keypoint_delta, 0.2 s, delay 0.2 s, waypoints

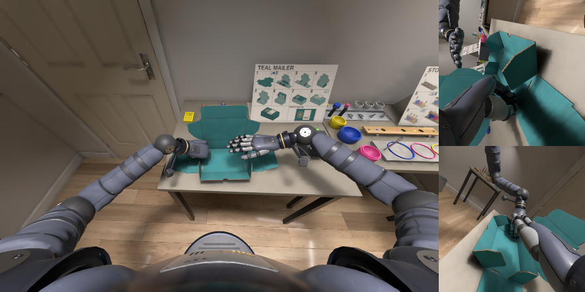R 121 516 330, -41 91 2, -91 -41 3, 29, tips 56 104 74, 26 143 97, 5 153 102, -18 144 98, -40 123 86. L -81 579 395, 2 84 54, -99 -5 12, 0, tips 15 -41 124, 23 -54 126, 5 -52 125, -13 -48 122, -28 -49 109. Base. Head 0 53. Camera 606, 0 80 61, 100 0 0

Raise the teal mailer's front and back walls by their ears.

R493577480489499495483489489t500499500i500499501m500500500r500500500l500500500 L500511494487502495497502497t501486495i497513494m500502499r501502499l500499500 B500500500 E501500
